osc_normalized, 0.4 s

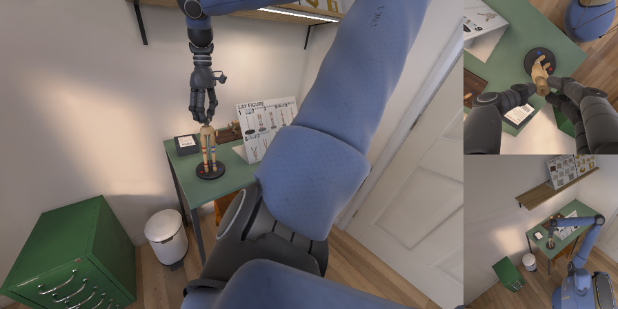R 356 -618 258, 1 2 -100, 15 99 3, 15, tips 0 -19 176, 15 19 177, -15 18 177. Base. Head -72 32. Camera 79 -91 459, 27 -80 -53, -95 -31 0

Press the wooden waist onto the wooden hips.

[-0.002, -0.001, -0.047, 0.000, 0.000, 0.000, 0.99, 0.000, 0.015, -0.014, 0.000, 0.000, 0.000, 0.000, -0.007, 0.000, 0.000, 0.000, 0.000, 0.000, 0.000]
